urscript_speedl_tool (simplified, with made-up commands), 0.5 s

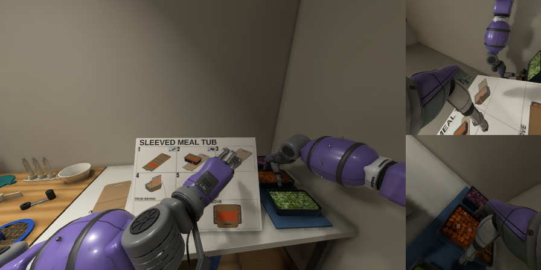R 318 387 517, 14 99 0, -4 0 100, 96, tips 15 -12 123, 21 106 124, 4 106 125, -13 107 122. L 50 232 316, 20 47 86, -64 72 -25, 96, tips 15 12 123, 21 -106 124, 4 -106 125, -13 -107 122. Base. Camera 1318, 0 34 94, 100 0 0

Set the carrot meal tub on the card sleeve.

right: speedl(in_tool([0.000, 0.000, 0.000, 0.00, 0.00, 0.00]), a=5)
right: rq_move(41)
right: set_thumb([0.000, 0.027, 0.006])
right: set_index([0.000, -0.015, 0.004])
right: set_middle([0.000, -0.009, 0.000])
right: set_ring([0.000, -0.014, 0.000])
left: speedl(in_tool([0.000, 0.000, 0.000, 0.00, 0.00, 0.00]), a=5)
left: rq_move(0)
left: set_thumb([0.000, 0.000, 0.000])
left: set_index([0.000, 0.000, 0.000])
left: set_middle([0.000, 0.000, 0.000])
left: set_ring([0.000, 0.000, 0.000])
set_base([0.000, 0.000, 0.000])
